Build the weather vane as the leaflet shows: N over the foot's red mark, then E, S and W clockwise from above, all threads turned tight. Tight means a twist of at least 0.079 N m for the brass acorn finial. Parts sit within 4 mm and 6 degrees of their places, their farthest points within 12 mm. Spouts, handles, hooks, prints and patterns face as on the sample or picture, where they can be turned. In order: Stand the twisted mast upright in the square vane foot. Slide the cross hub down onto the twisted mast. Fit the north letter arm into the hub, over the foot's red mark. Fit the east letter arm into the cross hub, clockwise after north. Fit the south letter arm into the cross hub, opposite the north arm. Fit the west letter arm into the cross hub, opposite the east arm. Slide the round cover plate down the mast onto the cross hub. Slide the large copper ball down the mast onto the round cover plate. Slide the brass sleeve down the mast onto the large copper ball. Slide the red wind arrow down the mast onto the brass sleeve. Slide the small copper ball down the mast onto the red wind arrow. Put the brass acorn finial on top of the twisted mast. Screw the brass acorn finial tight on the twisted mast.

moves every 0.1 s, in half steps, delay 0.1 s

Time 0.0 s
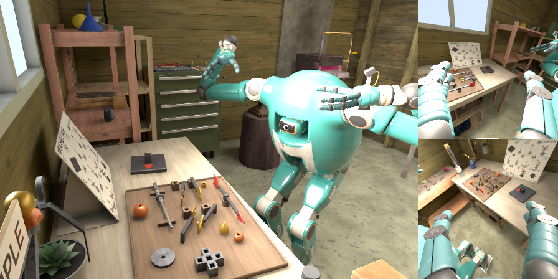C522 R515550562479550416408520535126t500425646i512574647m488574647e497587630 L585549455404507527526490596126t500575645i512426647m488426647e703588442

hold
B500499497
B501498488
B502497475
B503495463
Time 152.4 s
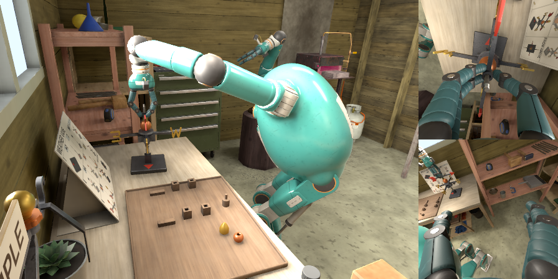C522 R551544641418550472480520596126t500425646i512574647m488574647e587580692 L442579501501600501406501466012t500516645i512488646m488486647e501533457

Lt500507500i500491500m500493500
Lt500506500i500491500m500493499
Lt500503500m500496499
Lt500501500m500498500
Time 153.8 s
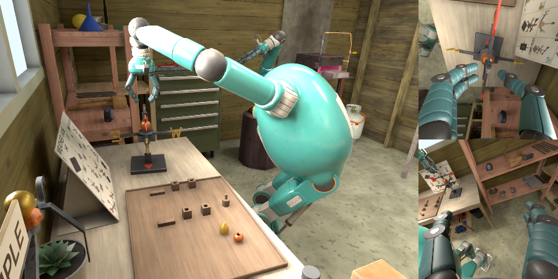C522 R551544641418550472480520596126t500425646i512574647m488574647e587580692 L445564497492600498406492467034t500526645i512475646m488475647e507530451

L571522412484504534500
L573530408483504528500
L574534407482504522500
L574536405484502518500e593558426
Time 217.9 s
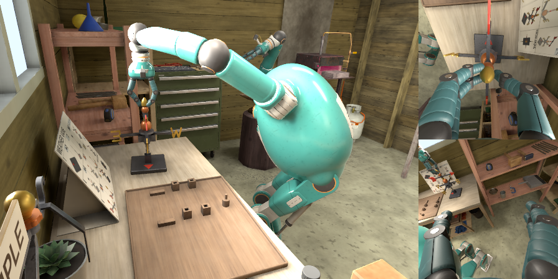C522 R551544641418550472480520596126t500425646i512574647m488574647e587580692 L442569501500600500400500492014t500516645i512485646m488484646e504523462

L500498500500564500500
L500498500500564500500
L500498502500566500500e496508498
L500500500500482500500
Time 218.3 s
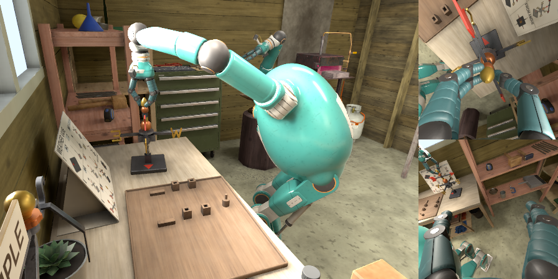C522 R551544641418550472480520596126t500425646i512574647m488574647e587580692 L442569502500600500408500539015t500517645i512484647m488485646e504524462

hold
hold
hold
hold
L500500500500510500500t500474487
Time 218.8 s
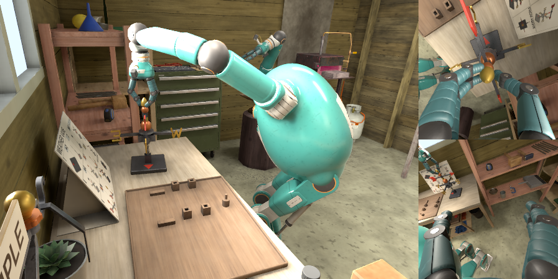C522 R551544641418550472480520596126t500425646i512574647m488574647e587580692 L442569502501600500402501519015t500516645i512485646m488484646e504524462

L500500500500518500500t500476488i500520491m500519492
L500500500500520500500t500477489i500519492
L500500500500520500500t500478489m500518493
L502500500500514500500t500478490i500518493m500517493
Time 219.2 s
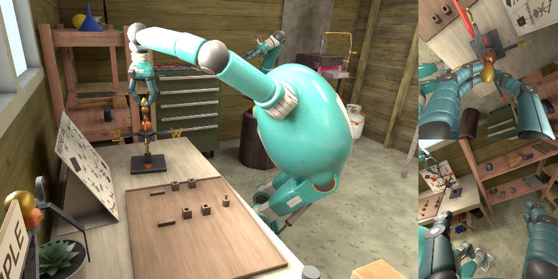C522 R551544641418550472480520596126t500425646i512574647m488574647e587580692 L442569501501600500405501530015t500517645i512485646m488484646e504524462

hold
Lt500478490
L500500500
Lm500516494
Lt500479491
L500500500500498500500
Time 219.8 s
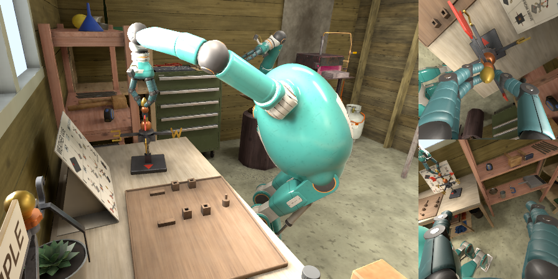C522 R551544641418550472480520596126t500425646i512574647m488574647e587580692 L442569502501600500406501533016t500517645i512484647m488484646e504524462

L500500500500494500500
L500500500500492502500i500518493
L500500500500492502500
L500500500500492500500
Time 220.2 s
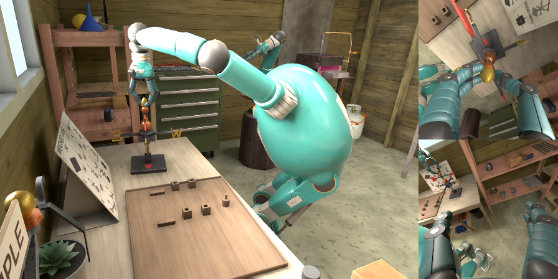C522 R551544641418550472480520596126t500425646i512574647m488574647e587580692 L442569502500600500404500527016t500517645i512485647m488484646e504523462

L500500500500492500500
hold
L500500500500500500500
hold
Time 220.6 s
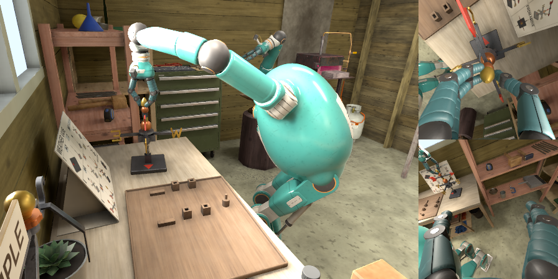C522 R551544641418550472480520596126t500425646i512574647m488574647e587580692 L442569501500600500403500523015t500517645i512485647m488484646e504523462

hold
L500500500500498500500
L500500500500496500500
L498500500500494500500
L498500500500494500500
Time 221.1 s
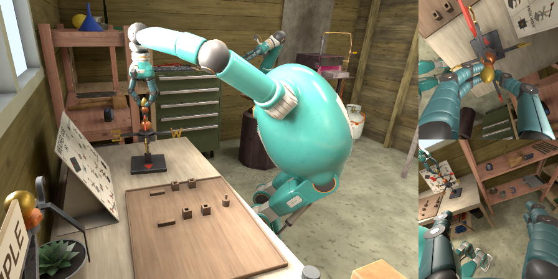C522 R551544641418550472480520596126t500425646i512574647m488574647e587580692 L442569502501600500402501520015t500517645i512485647m488484646e504523462

L498500500500494500500
L498500500500494500500
hold
hold
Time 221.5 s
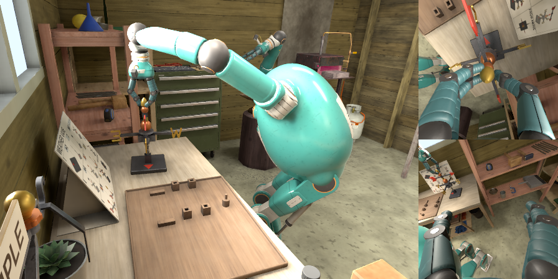C522 R551544641418550472480520596126t500425646i512574647m488574647e587580692 L442569502501600500401501516015t500517645i512485646m488484646e504523462

L500500500500498500500
hold
L500500500500496502500
hold
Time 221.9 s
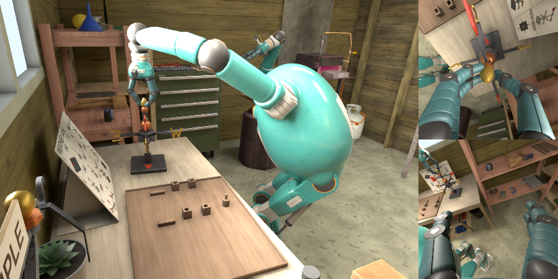C522 R551544641418550472480520596126t500425646i512574647m488574647e587580692 L442569502501600500401501514015t500517645i512485646m488484646e504523462

L498500498500498500500
L498500498500498500500
hold
L500500500500498500500
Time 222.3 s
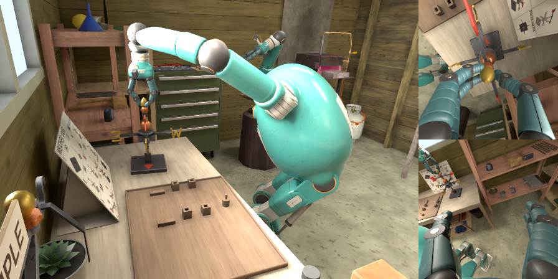C522 R551544641418550472480520596126t500425646i512574647m488574647e587580692 L442569501501600500401501513015t500517645i512485646m488484646e504523462

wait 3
L498500498
hold
Lt500484493i500513495m500512495
Lt500495498i500504499m500504499
Lt500501500i500499500m500499500
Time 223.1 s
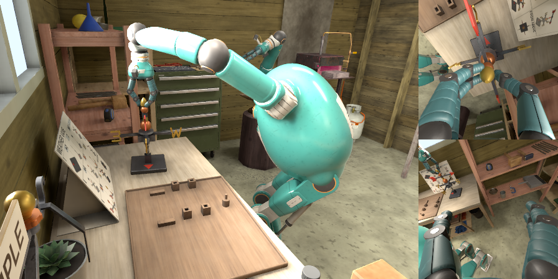C522 R551544641418550472480520596126t500425646i512574647m488574647e587580692 L442569501501600500401501513018t500518646i512484647m488482647e504523462

L500500500t500502500i500498500m500498500
Lt500503500i500497500m500497500
Lt500504500i500496500m500496500
Lt500506500i500492500m500494500
Lt500504500i500494500m500496500
Li500496500m500498500
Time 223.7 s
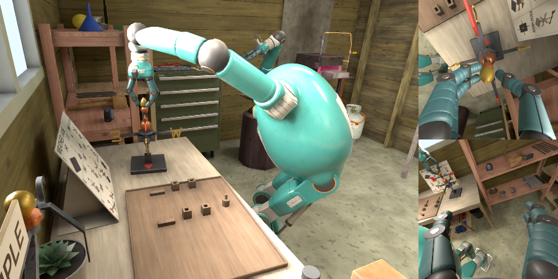C522 R551544641418550472480520596126t500425646i512574647m488574647e587580692 L442569501501600500401501513028t500523646i512479647m488477647e504523462

Li500499500
hold
hold
L500484500
L500464500
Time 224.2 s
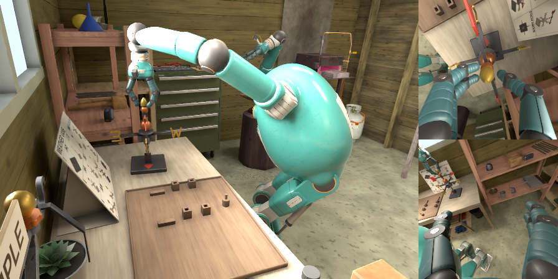C522 R551544641418550472480520596126t500425646i512574647m488574647e587580692 L442568501501600500401501512031t500524646i512476647m488476647e504523463

L502444500500500502500
L508436497499502508500
L525448485498512522500
L545468473496520535500
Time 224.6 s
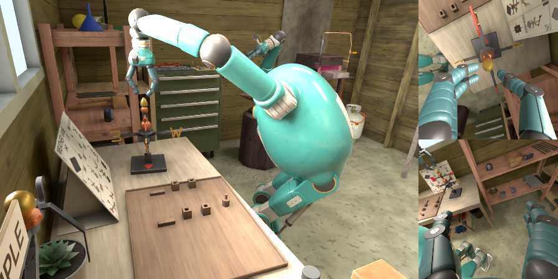C522 R551544641418550472480520596126t500425646i512574647m488574647e587580692 L444556500493600499402493516031t500524646i512476647m488476647e508519460

L564482461494526541500
L573488454494532537500
L581492449491536525500
L583498449487538513500
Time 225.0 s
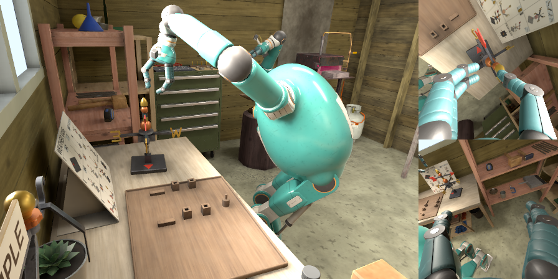C522 R551544641418550472480520596126t500425646i512574647m488574647e587580692 L459552490466594500413469539031t500524646i512476647m488476647e520530438

L573502454490534499500
L560504461493528487500
L541506473494520483500
L525508485496512484500
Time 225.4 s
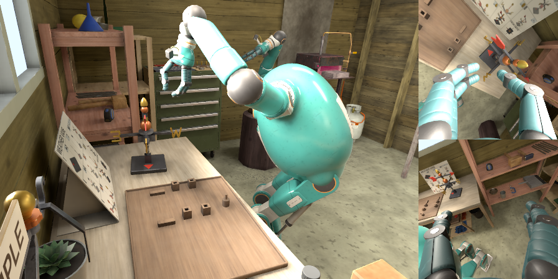C522 R551544641418550472480520596126t500425646i512574647m488574647e587580692 L472553482470595501423475558031t500524646i512476647m488476647e524540430

L511506493499506490500
hold
hold
hold
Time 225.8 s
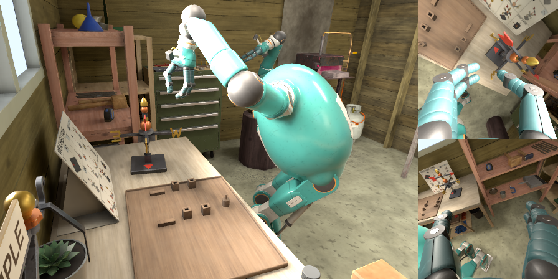C522 R551544641418550472480520596126t500425646i512574647m488574647e587580692 L474554481474597502423478560031t500524646i512476647m488476647e524540430

hold
hold
L498502500
hold
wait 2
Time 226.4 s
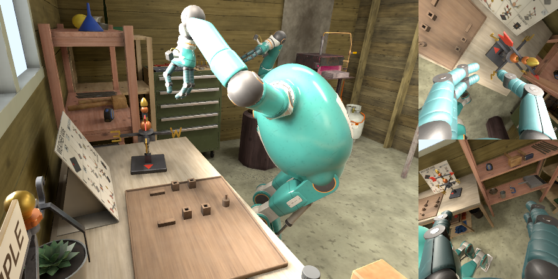C522 R551544641418550472480520596126t500425646i512574647m488574647e587580692 L473554481474597501423478560031t500524646i512476647m488476647e524540430

hold
hold
hold
hold
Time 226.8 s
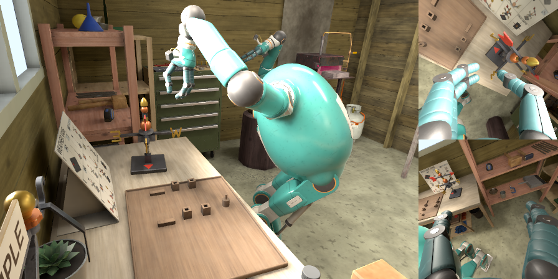C522 R551544641418550472480520596126t500425646i512574647m488574647e587580692 L473554481474597501423478560031t500524646i512476647m488476647e524540430

hold
hold
hold
hold
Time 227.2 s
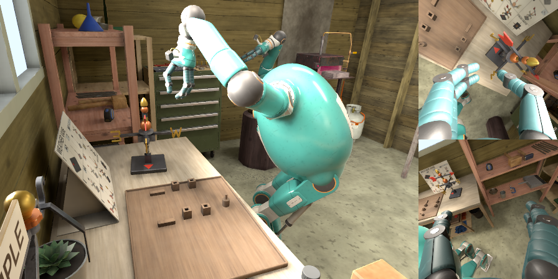C522 R551544641418550472480520596126t500425646i512574647m488574647e587580692 L473554481474597501423478560031t500524646i512476647m488476647e524540430

done
